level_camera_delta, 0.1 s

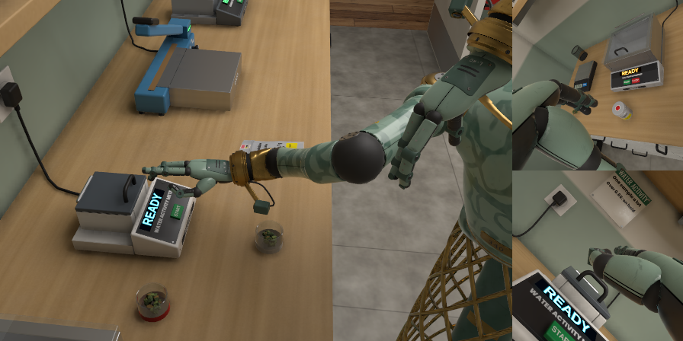R -141 627 665, -67 75 -1, -75 -67 -1, 24, tips 40 71 67, 22 121 82, 3 95 104. L 189 334 419, 0 100 0, 78 0 63, 81, tips 13 10 103, 18 -89 104, 3 -89 105. Camera 720, 0 65 76, 100 -1 0

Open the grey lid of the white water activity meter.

R482519501500500504500t499500500i500500499m500500500 L499500500
